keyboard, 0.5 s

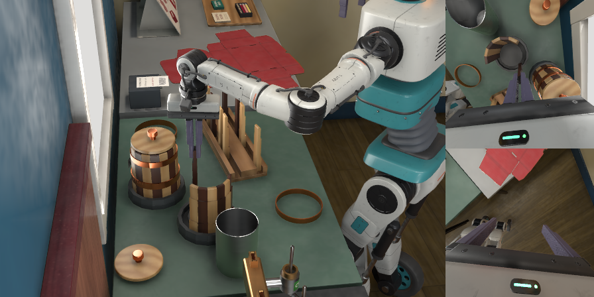R 463 809 2024, 0 100 0, 62 0 78, 128. L -71 918 1292, 0 100 0, -100 0 3, 7. Base. Camera 1130, 0 57 82, 100 0 0

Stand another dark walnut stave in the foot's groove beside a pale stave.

L> a18 f7 s63 q31 x7
